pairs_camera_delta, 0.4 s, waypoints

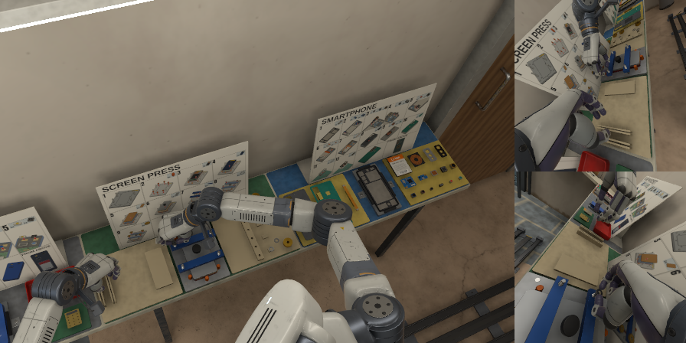R -246 210 1423, -12 51 85, -97 10 -20, 3, tips 17 33 106, 18 59 108, 7 44 67, -10 42 60, -22 41 54. L -401 293 1288, -8 51 86, -52 71 -47, 26, tips 15 -26 124, 24 -68 125, 7 -67 125, -10 -41 66, -21 -39 59. Base. Camera 1404, 8 -51 -86

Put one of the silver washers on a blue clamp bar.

R: position x=+0 y=+1 z=+2 grip=-3 thumb thumb_x=+0 thumb_y=+2 thumb_z=-1 index index_x=+1 index_y=-4 index_z=-2 middle middle_x=+0 middle_y=+0 middle_z=+0 ring ring_x=+0 ring_y=+0 ring_z=+1 little little_x=+1 little_y=+0 little_z=+1 | L: position x=+0 y=+0 z=+0 grip=-1 thumb thumb_x=+0 thumb_y=+0 thumb_z=+0 index index_x=+0 index_y=+0 index_z=+0 middle middle_x=+0 middle_y=+0 middle_z=+0 ring ring_x=+0 ring_y=+0 ring_z=+0 little little_x=+0 little_y=+0 little_z=+0 | base forward=+0 left=+0 turn_left=+0.0
